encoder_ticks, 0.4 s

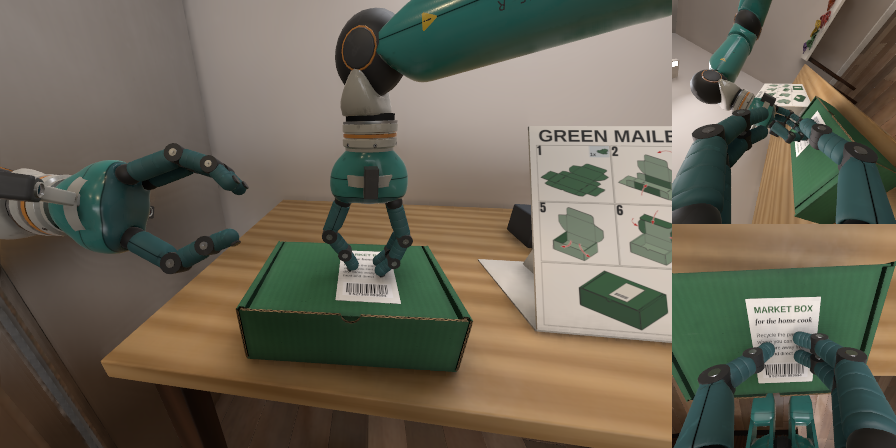R joints 96 26 -84 77 -88 80 -25, 486 11 96, 1 -2 -100, 8 -100 3, 20, tips 0 -19 145, 12 18 147, -12 18 147. L joints 74 81 -101 106 -151 -53 -115, 404 151 191, 12 -99 -2, -46 -3 -89, 35, tips 0 27 146, 12 -25 147, -12 -25 147. Torso joints 480. Base. Head 8 23. Camera 199 13 270, 91 13 -39, 14 -99 0
3142,2349,1091,2922,1042,2959,1766,20,0,-19,145,12,18,147,-12,18,147,2889,2968,901,3255,334,1447,737,35,0,27,146,12,-25,147,-12,-25,147,480,0,0,2048,2139,2309

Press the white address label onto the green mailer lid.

3148,2388,1107,2997,1052,2958,1802,21,0,-20,146,12,19,146,-12,19,147,2889,2968,901,3254,334,1446,737,35,0,27,146,12,-25,147,-12,-25,147,480,0,0,2048,2137,2309
